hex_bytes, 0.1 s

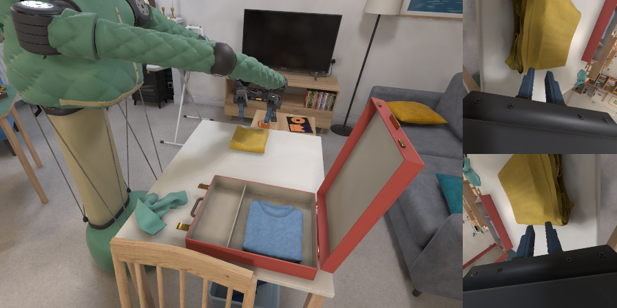R 199 589 1168, -31 69 -65, 19 72 67, 20. L 70 589 1199, -4 69 -72, -18 -72 -67, 20. Base. Camera 668, 2 57 82, 100 -3 0

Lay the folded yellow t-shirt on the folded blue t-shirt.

7F87C581E7B381B85B8AE81A80B7F881D7CD8558B6800800800
